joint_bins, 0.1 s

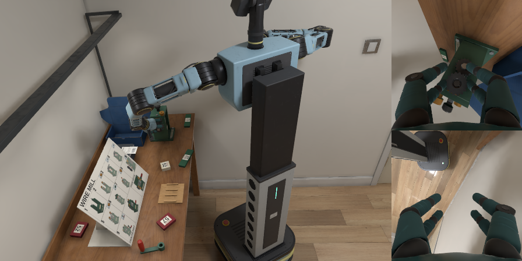R joints 65 76 -67 139 85 -94 62, 329 -238 1141, 0 0 -100, 100 0 0, 55, tips 18 -35 131, 19 36 131, -19 35 131, -19 -36 131. L joints 46 76 -94 80 -9 33 6, 450 372 941, 47 -59 -65, 43 80 -42, 32, tips 19 24 131, 19 -24 131, -19 -25 131, -19 26 131. Torso joints 887. Base. Camera -898 698 1897, 74 -31 -59, -44 -89 -8

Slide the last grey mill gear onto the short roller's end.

128 128 128 128 128 128 128 127 128 128 128 128 128 128 128 128 128 128 128 128 130 126 128 126 126 128 130 73 128 128 128 128 128 128 128 128 128 128 128 128 128 128 128 128
